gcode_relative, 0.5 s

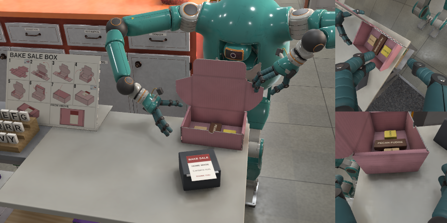R 484 -165 816, -7 84 -54, 100 9 0, 126, tips 0 -95 132, 12 94 134, -12 94 134. L 412 148 961, -2 -55 -84, -55 70 -44, 62, tips 0 40 146, 12 -39 147, -12 -39 146. Base. Camera 1534 233 1600, -77 -32 -55, -35 93 -5

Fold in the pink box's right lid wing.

T1 G91 G1 X-0.1 Y0.7 Z-0.5 A0.3 B0.1 C-0.4 S126.1
T2 G91 G1 X-24.8 Y-0.4 Z7.4 A-4.0 B4.5 C13.1 S61.9
